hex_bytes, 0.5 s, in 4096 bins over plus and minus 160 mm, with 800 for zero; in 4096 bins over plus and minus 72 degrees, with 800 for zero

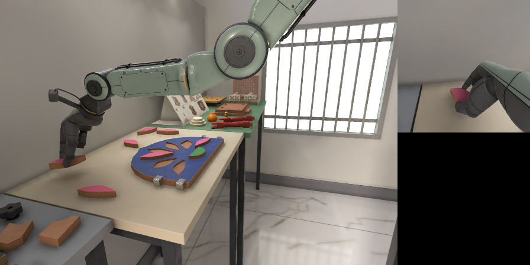R -393 245 616, -29 93 -23, -61 0 79, 21, tips 19 28 148, 20 83 150, 8 54 76, -13 51 68. Base. Camera 302, -1 28 96, 100 4 0

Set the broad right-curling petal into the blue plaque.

49D78A5FE6F9805A91F1B800800800800800800800800800800800800800800800
